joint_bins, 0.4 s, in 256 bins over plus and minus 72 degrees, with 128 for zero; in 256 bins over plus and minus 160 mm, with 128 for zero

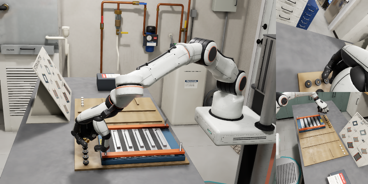R joints -37 53 51 -62 84 62, 750 359 64, -1 -1 -100, 78 -62 0, 16, tips 24 39 154, 25 91 156, 9 62 105, -14 57 93, -30 56 84. Torso joints 475. Base. Camera 796 1361 645, -19 -92 -34, -98 18 5

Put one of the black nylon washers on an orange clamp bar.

129 131 127 130 121 126 27 128 129 128 128 129 128 128 128 128 128 128 128 128 128 128 128 128 128 128
